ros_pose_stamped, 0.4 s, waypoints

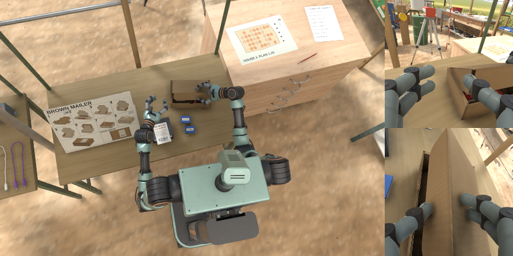R 605 -44 130, 40 67 -62, 89 -12 44, 40, tips 0 -30 145, 12 23 146, -12 31 146. L 578 182 176, 87 -43 -23, -43 -90 6, 36, tips 0 27 146, 12 -26 146, -12 -26 147. Base. Camera -67 204 1601, 31 -11 -95, -18 -98 6
right_pose: {position: {x: 0.6048, y: -0.0439, z: 0.1302}, orientation: {x: -0.616, y: -0.657, z: -0.423, w: 0.095}}
right_gripper: {position: 0.0400}
right_thumb: {thumb_x: 0.0000, thumb_y: -0.0299, thumb_z: 0.1454}
right_index: {index_x: 0.0115, index_y: 0.0232, index_z: 0.1459}
right_middle: {middle_x: -0.0115, middle_y: 0.0312, middle_z: 0.1464}
left_pose: {position: {x: 0.5778, y: 0.1823, z: 0.1761}, orientation: {x: 0.769, y: -0.156, z: 0.599, w: 0.160}}
left_gripper: {position: 0.0362}
left_thumb: {thumb_x: 0.0000, thumb_y: 0.0272, thumb_z: 0.1457}
left_index: {index_x: 0.0115, index_y: -0.0262, index_z: 0.1462}
left_middle: {middle_x: -0.0115, middle_y: -0.0259, middle_z: 0.1467}
base: {forward: 0.0000, left: 0.0000, turn_left: 0.000}

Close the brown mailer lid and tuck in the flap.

right_pose: {position: {x: 0.6048, y: -0.0440, z: 0.1210}, orientation: {x: -0.597, y: -0.662, z: -0.450, w: 0.056}}
right_gripper: {position: 0.0230}
right_thumb: {thumb_x: 0.0000, thumb_y: -0.0260, thumb_z: 0.1443}
right_index: {index_x: 0.0115, index_y: 0.0222, index_z: 0.1458}
right_middle: {middle_x: -0.0115, middle_y: 0.0246, middle_z: 0.1455}
left_pose: {position: {x: 0.5779, y: 0.1821, z: 0.1759}, orientation: {x: 0.769, y: -0.157, z: 0.599, w: 0.160}}
left_gripper: {position: 0.0360}
left_thumb: {thumb_x: 0.0000, thumb_y: 0.0274, thumb_z: 0.1459}
left_index: {index_x: 0.0115, index_y: -0.0261, index_z: 0.1463}
left_middle: {middle_x: -0.0115, middle_y: -0.0258, middle_z: 0.1467}
base: {forward: 0.0001, left: 0.0000, turn_left: 0.000}
